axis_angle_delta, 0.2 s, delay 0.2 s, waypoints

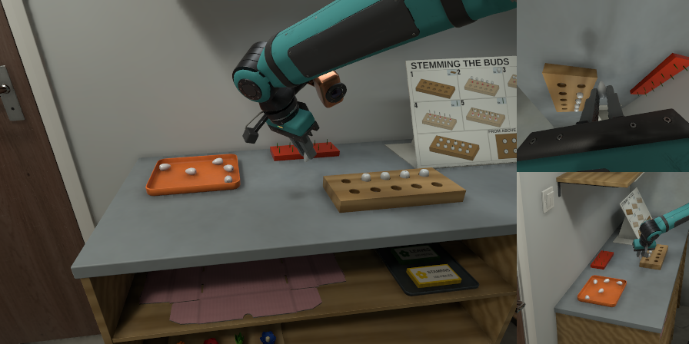R 656 44 892, 11 -55 -83, 98 19 1, 15. Camera 107 411 1155, 82 -37 -43, -42 -91 -3

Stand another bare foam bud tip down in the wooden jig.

position: -5.2 -7.1 -2.1; rotation: -0.69 -0.21 0.69 22.1; gripper: 1.4
